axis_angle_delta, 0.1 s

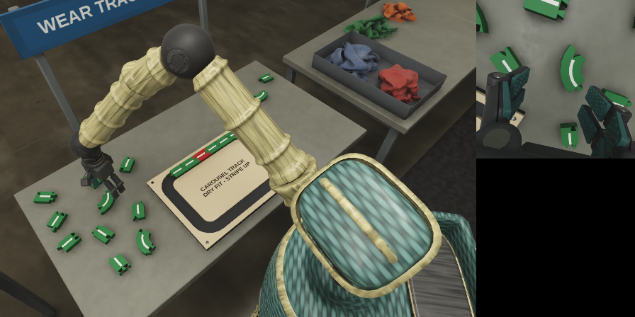R 765 -332 107, -1 0 -100, 92 -38 -1, 80. Base. Camera 221 263 1090, 9 -62 -78, -99 -14 0

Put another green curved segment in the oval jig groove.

position: 2.8 0.3 -2.1; rotation: 0.01 -0.03 1.00 13.9
base: 0.0 0.0 0.0
